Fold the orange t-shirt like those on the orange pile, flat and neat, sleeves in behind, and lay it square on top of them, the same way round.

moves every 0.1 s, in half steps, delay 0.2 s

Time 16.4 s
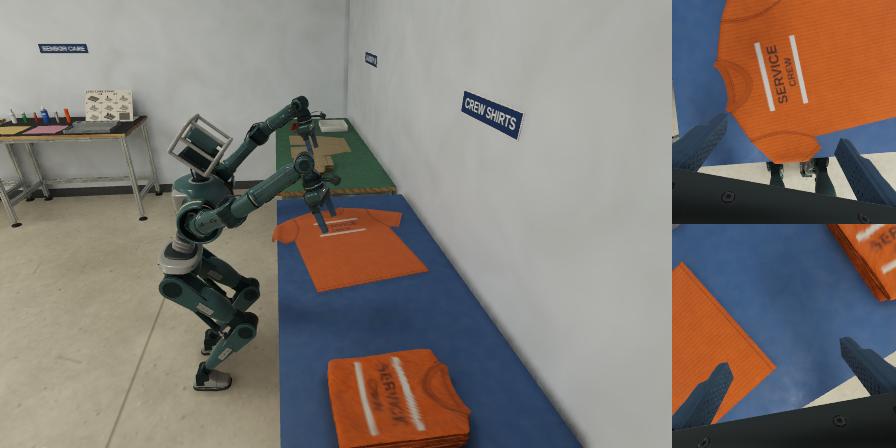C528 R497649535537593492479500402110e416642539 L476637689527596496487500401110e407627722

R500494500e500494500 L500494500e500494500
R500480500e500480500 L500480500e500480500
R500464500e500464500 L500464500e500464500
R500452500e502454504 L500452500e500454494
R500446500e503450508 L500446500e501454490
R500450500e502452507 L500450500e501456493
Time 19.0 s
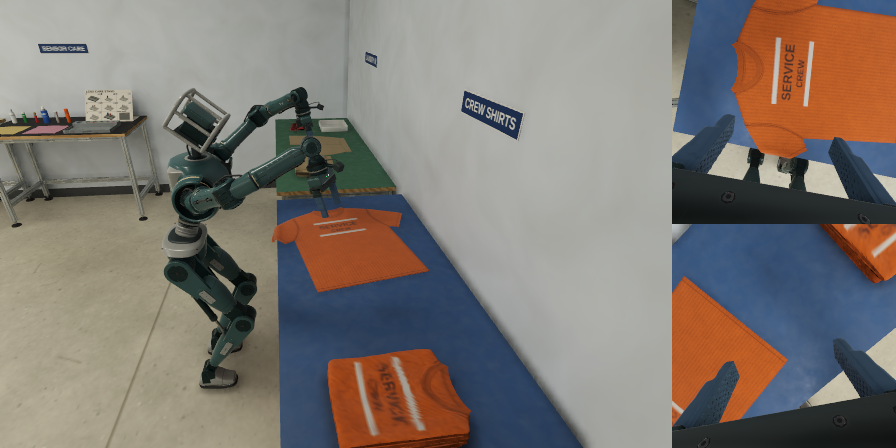C528 R498639540531594490464503407097e417624535 L473628693525597501517496402097e406608736

R505552518503516505497 L489560515495468503497
R505552515503516505500 L489558515496470504500
R505552515504516504497 L491558513496470504497
R505554518504516504500 L491558513497468503500
R505552518504516504497 L491560513497468503497
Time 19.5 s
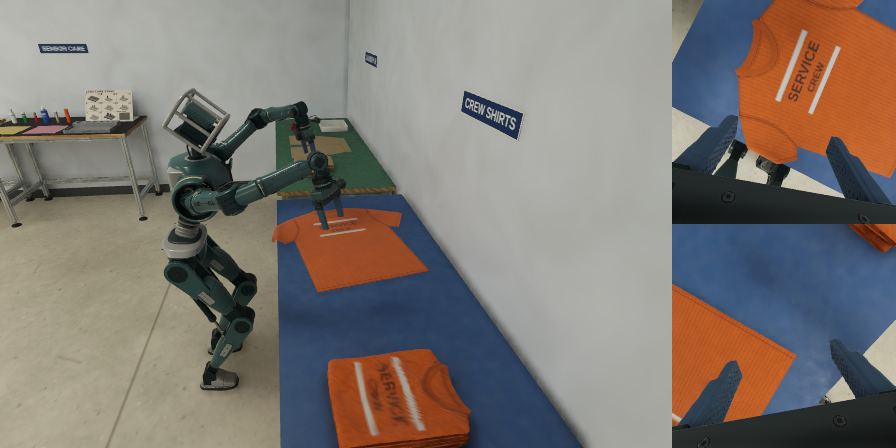C528 R500654545525596490449504414091e419629534 L471646698520598504548493412091e404613743

R505552518504516504500 L489560515496470504500
R505552518504516504496 L491560516495470503496
R505552518504514504500e510510507 L491558513495468503500e495514517
R505552518506514505497e510508507 L491558513496468504497
R505552518504516504500 L491558513496470504500
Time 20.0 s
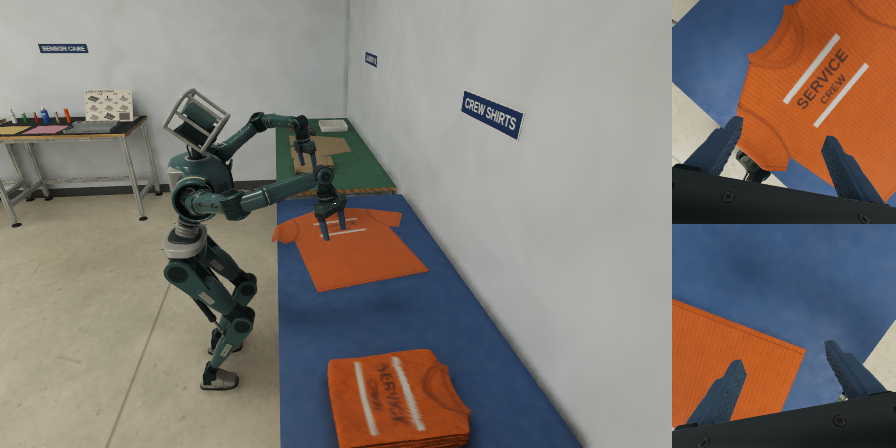C528 R502668550519598490436505424081e421634534 L468662702516599506571492430081e404619749

R505554518504516504497 L489560515496470504497
R505554518503516505500 L489560515497468503500
R504552517504516504497 L491558513496468502497
R505552518504516504500 L491558513495470503500
R505552518504516504497 L491560513496470504497
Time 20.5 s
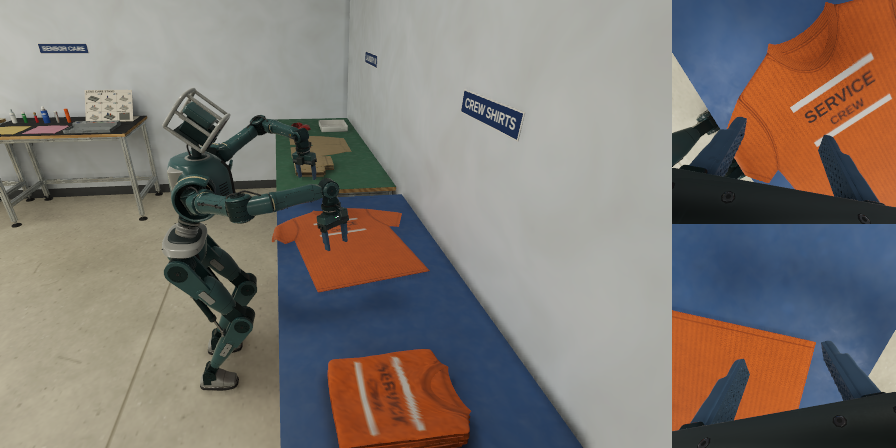C528 R503683555514599492425505434075e425637537 L466678706511599506589493454075e403623752

R505552518504516504500 L491560513497468503500
R505552518504516504497 L491560513497468503497
R505552518504516504500 L491558513495470503500e498516509
R505552518503516505496 L489558515495470503496
R505552518503516505500 L491558513496468502500
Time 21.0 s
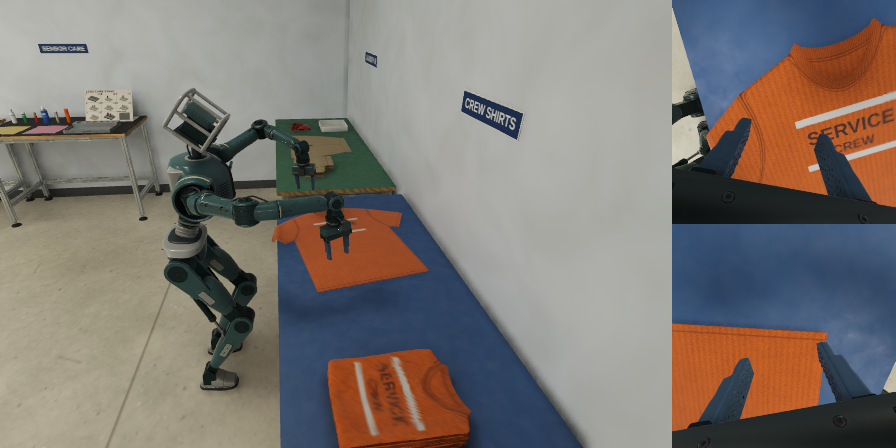C528 R505697560509599494416504446066e429642540 L464694709507600505598494482066e404630755

R505552518504516504497 L491560513497468503497
R505552518504516504500 L491560513496468504500
R505552518504516504497 L491558513496470504497
R504552520504516504500 L491558513495470503500
R507548517504514504500 L492554512496470502500
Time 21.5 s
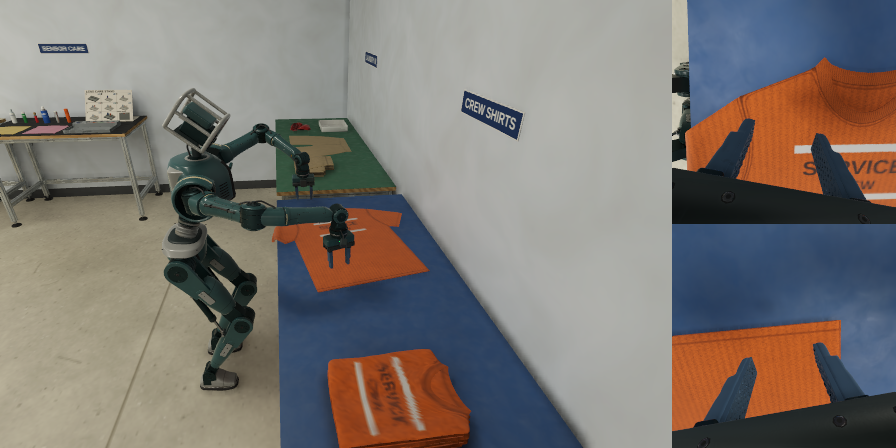C528 R506711564503600497409502460059e433649544 L461710713502600503599497512059e404636758

R503530511503508503500 L495534509499482501500
L497512503
hold
L499498499500500500500
hold
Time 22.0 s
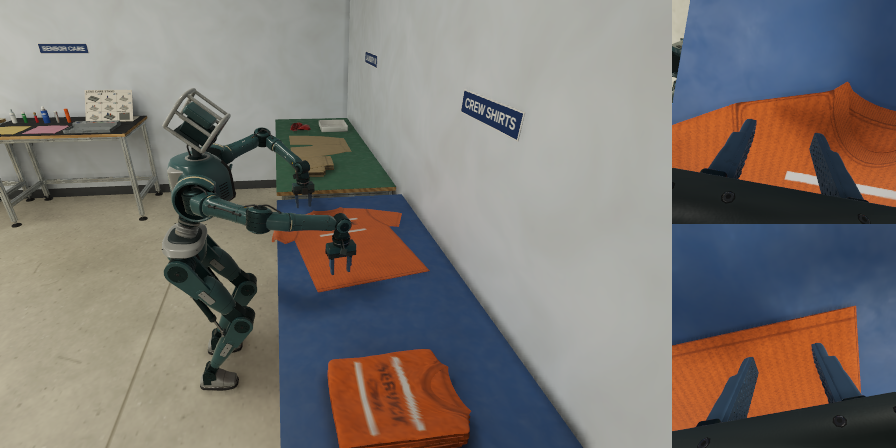C528 R507721568500600500405500469056e436654548 L460721715500600500595500531056e404641759

L500500500
hold
R499500499
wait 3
R501516499 L500516500
R503534500 L501534499
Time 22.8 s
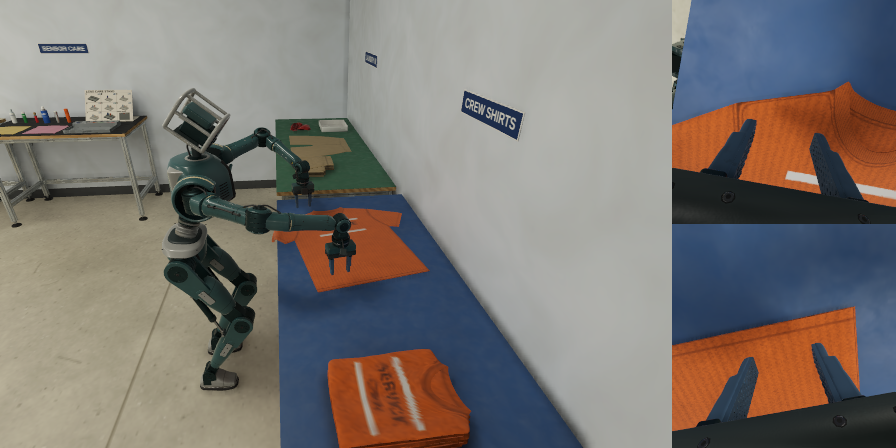C528 R507720568500600500405500469056e435653548 L459721715500600500595500531056e404641759

R501542501 L503542500
R501540501 L501540501
R501540501 L500540500e507510495
R501538501e508514512 L500538500
R503524500 L500522500
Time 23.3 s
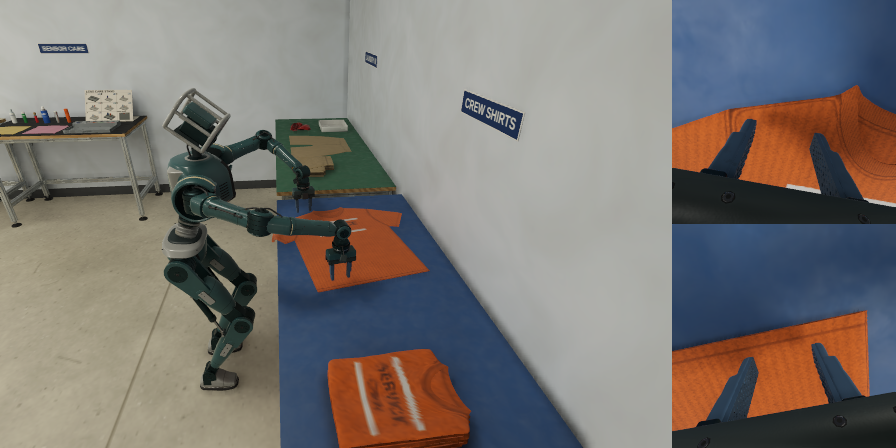C528 R507728568500600500405500469056e436657550 L460728715500600500595500531056e405644758

L500508500
hold
hold
R500502500 L500502500
R500506500 L500506500
R500508500 L500508500
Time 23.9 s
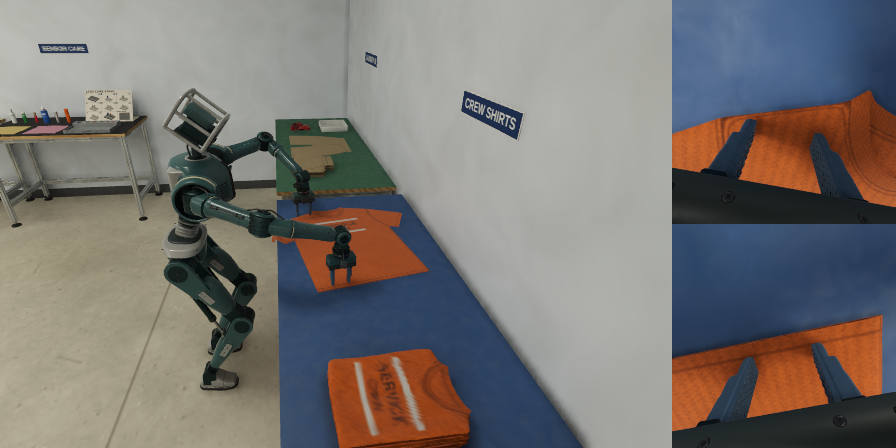C528 R508733568500600500405500469056e437659551 L460734715500600500595500531056e407646757

R500508500 L500508500
R500506500 L500508500
R500506500 L500508500
hold
hold
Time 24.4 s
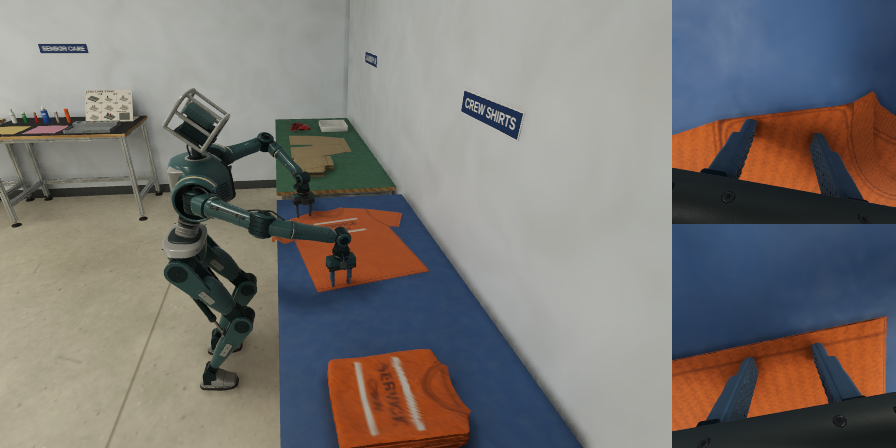C528 R508735568500600500405500469056e437660552 L460736715500600500595500531056e407647757

R500504500 L500504500
R500506500 L500506500
hold
hold
R500506500500500500494 L500506500500500500494
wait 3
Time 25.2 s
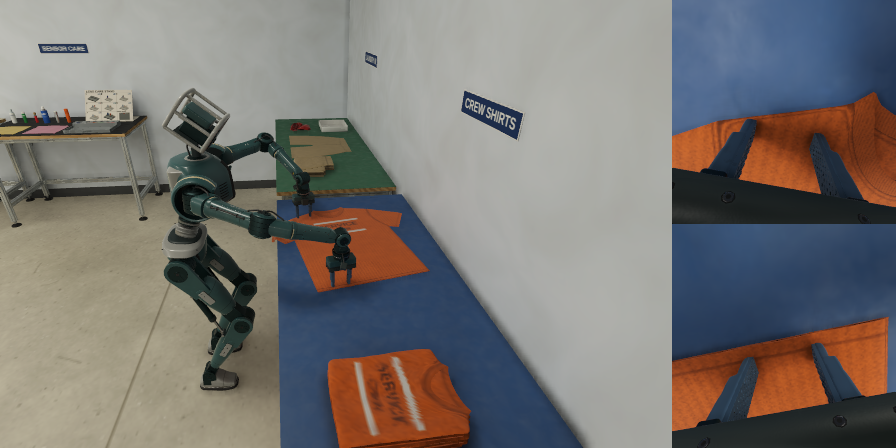C528 R508736568500600500405500469054e437660552 L460736715500600500595500531054e407647757

R499504499500500500494 L500506500500500500494
hold
hold
hold
R500506500499500501494 L499506501500500503494
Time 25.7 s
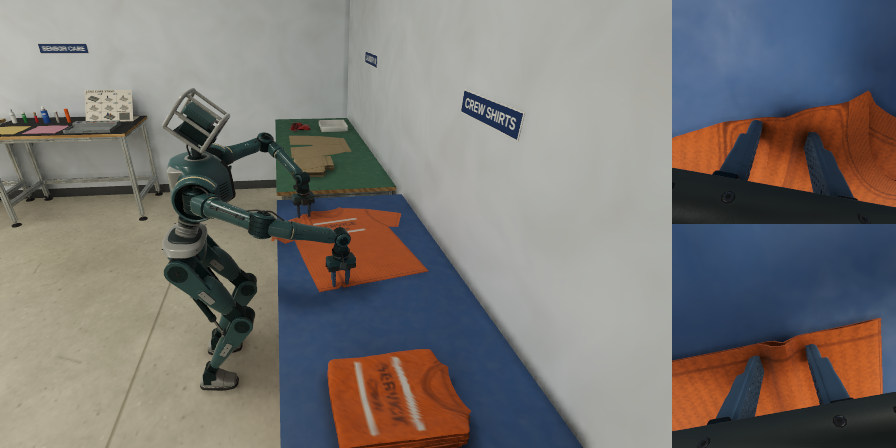C528 R508735568501600500405501469044e437660551 L460736715501600500595499531044e407647757

hold
hold
L497506500500500500500
R500504500500500500494 L497506500500500500494
hold
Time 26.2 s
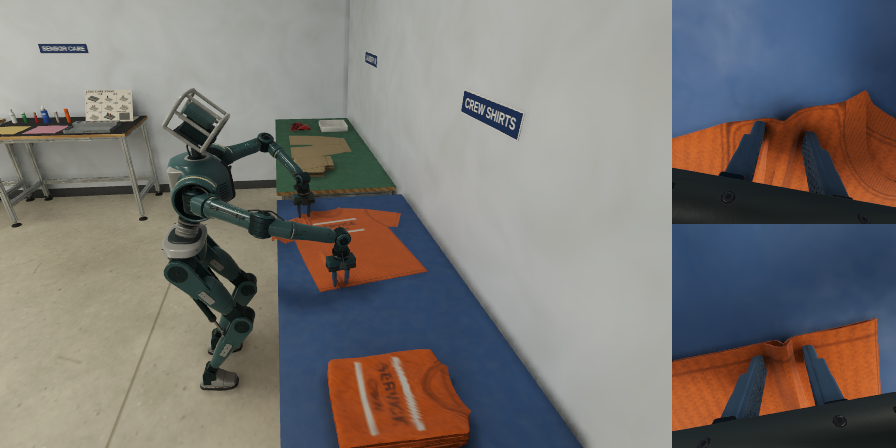C528 R508736568500600500405500469038e437660552 L460736715500600500595500531039e407647757

L500504500
hold
R500504497501500501495 L500506500501500501495
hold
hold
hold
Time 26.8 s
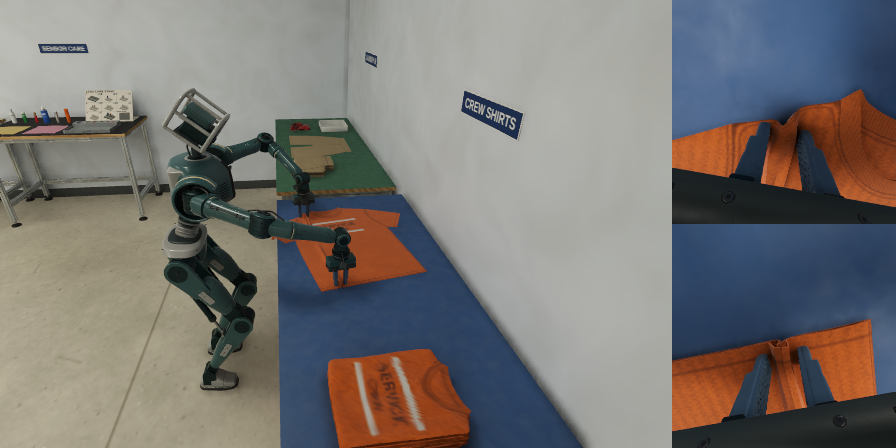C528 R508735568500600500405500469028e437660552 L460736715500600500595500531028e407647757

R500506500499502501494 L499504501499500501494
hold
R500504500500500500500
hold
R499504499500500500494 L499506501500500500494
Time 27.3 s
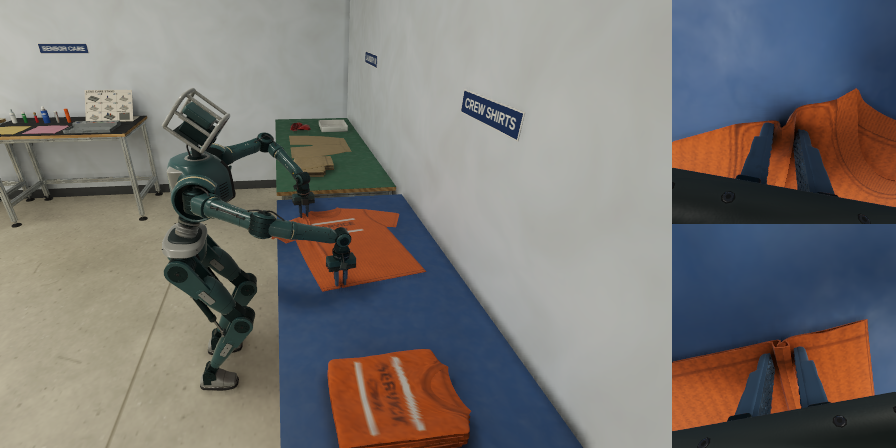C528 R508736568500600500405500469022e437661552 L460736715500600500595500531022e407647757

hold
hold
hold
R501504499500500500494 L499504501501500501494
hold
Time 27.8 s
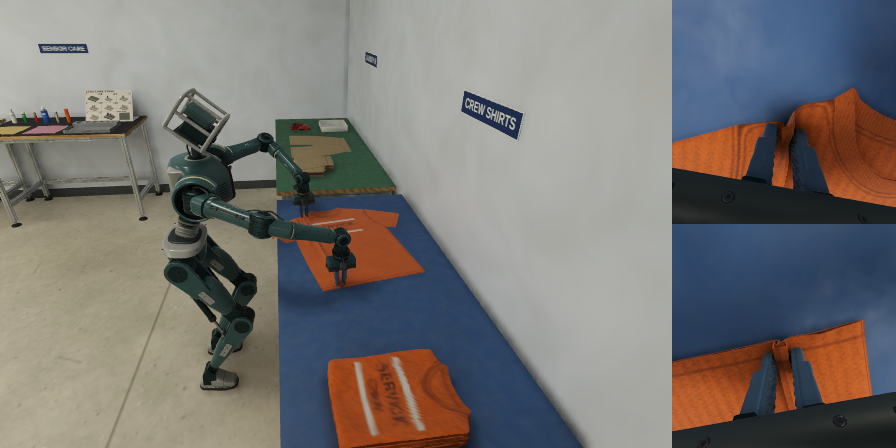C528 R508735568500600500405500469016e437660552 L460736715501600500595499531016e407647757

hold
hold
R500504500499500501497 L500506500500500500497
R500504500499500501504
hold
R500504500500500500514
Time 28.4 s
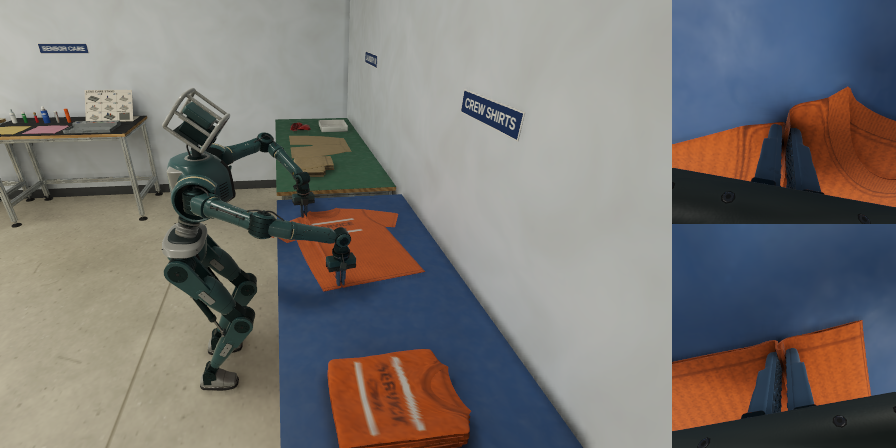C528 R508735568500600501405500469007e437660552 L460736715501600500595499531007e407647757

R500504500500500500495 L497504500500500503495
hold
L500506500
L500506500500500500500
hold
